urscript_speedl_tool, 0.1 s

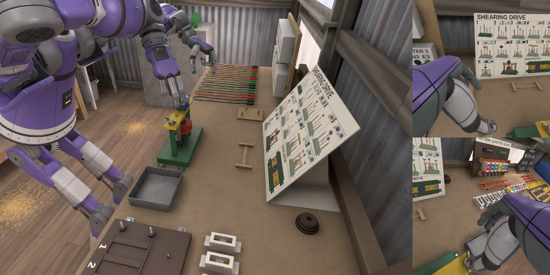R -88 288 604, 8 100 6, 37 3 -93, 59, tips 15 10 124, 23 84 125, 6 84 125, -10 40 66. L -10 317 905, -1 82 -57, -100 0 2, 41, tips 15 -8 124, 15 -85 125, 7 -44 74, -10 -40 66. Base. Camera 529, 0 58 82, 100 0 0

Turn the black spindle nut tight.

speedl(in_tool([-0.082, 0.192, -0.031, 0.03, 0.20, -0.08]), a=5) # right
rq_move(96) # right
set_thumb([0.000, 0.000, 0.000]) # right
set_index([0.000, 0.000, 0.000]) # right
set_middle([0.000, 0.000, 0.000]) # right
set_ring([0.000, 0.000, 0.000]) # right
speedl(in_tool([0.000, 0.000, 0.000, 0.00, 0.00, 0.00]), a=5) # left
rq_move(146) # left
set_thumb([0.000, 0.000, 0.000]) # left
set_index([0.000, 0.000, 0.000]) # left
set_middle([0.000, 0.000, 0.000]) # left
set_ring([0.000, 0.000, 0.000]) # left
set_base([0.000, 0.000, 0.00])
